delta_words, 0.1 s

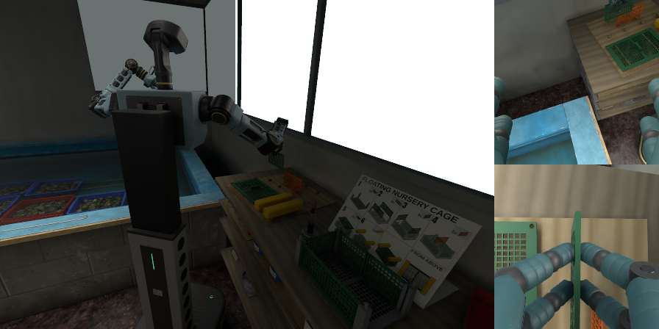R 178 415 1393, -12 90 41, 88 -10 47, 0, tips 18 -7 131, 19 8 131, -19 6 131, -19 -9 130. L -499 52 1446, 77 60 19, 11 17 -98, 112, tips 19 66 131, 19 -66 131, -19 -66 131, -19 66 131. Base. Camera 641, 1 34 94, 100 -2 0

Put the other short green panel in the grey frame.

R up 15 tipaway 0t500510495i500485492m500485492r500514493 L right 0 B500500500
